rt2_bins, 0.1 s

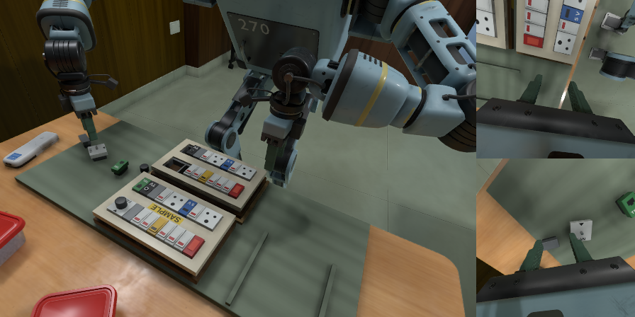R 485 -363 73, 0 1 -100, 43 90 0, 52. L 388 153 144, 0 0 -100, -100 0 0, 52. Base. Camera 869 272 519, -72 -31 -62, -47 88 9

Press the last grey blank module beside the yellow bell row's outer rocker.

0 129 124 126 128 128 131 135 128 128 128 128 128 128 135 128 128 128
